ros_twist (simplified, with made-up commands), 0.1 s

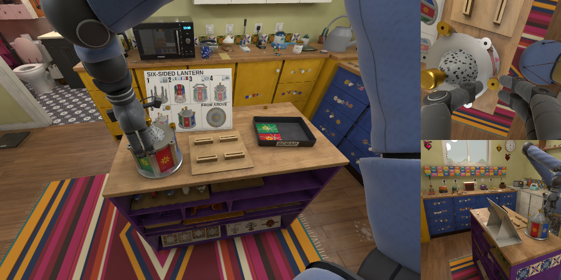R 547 119 183, 12 -3 -99, -97 -20 -11, 27, tips 0 -26 176, 15 24 178, -15 24 178. Camera 137 -18 554, 72 -13 -68, -18 -98 0

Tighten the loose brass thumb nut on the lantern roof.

twist: {linear: {x: -0.004, y: 0.002, z: 0.001}, angular: {x: -0.24, y: 0.03, z: 1.87}}
gripper: {position: 0.027}
thumb: {thumb_x: 0.000, thumb_y: 0.000, thumb_z: 0.000}
index: {index_x: 0.000, index_y: 0.000, index_z: 0.000}
middle: {middle_x: 0.000, middle_y: 0.000, middle_z: 0.000}
